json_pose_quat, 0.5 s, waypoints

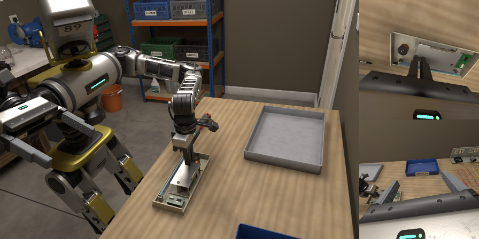R 342 -359 345, 91 2 -42, 9 -99 14, 110. L 427 -23 56, 0 0 -100, 0 -100 0, 7. Base. Camera 719 -639 622, -38 77 -51, 91 39 -10
{"right": {"position": [0.342, -0.359, 0.345], "rotation": [0.035, 0.838, 0.075, 0.540], "gripper": 0.110}, "left": {"position": [0.427, -0.023, 0.056], "rotation": [0.000, 1.000, 0.001, -0.001], "gripper": 0.007}, "base": [0.000, 0.000, 0.000]}

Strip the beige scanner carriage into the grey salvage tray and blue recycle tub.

{"left": {"rotation": [0.001, 0.847, 0.532, 0.000], "gripper": 0.000}}
